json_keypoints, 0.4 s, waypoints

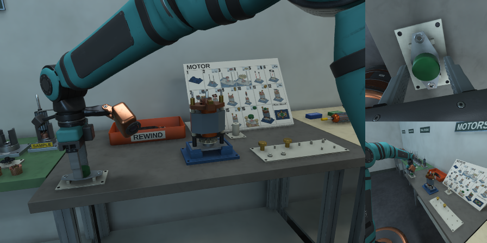R 742 363 37, 0 0 -100, 95 -31 0, 55. Base. Camera 110 379 313, 86 -43 -28, -47 -88 -6
{"arm": {"points": [742.5, 362.6, 156.6, 707.0, 374.4, 36.6, 777.9, 351.0, 36.6]}, "base": [0.0, 0.0, 0.000]}

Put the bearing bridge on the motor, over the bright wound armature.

{"arm": {"points": [742.5, 362.7, 144.6, 707.0, 374.4, 24.6, 777.9, 351.0, 24.5]}, "base": [-0.1, -0.2, 0.000]}
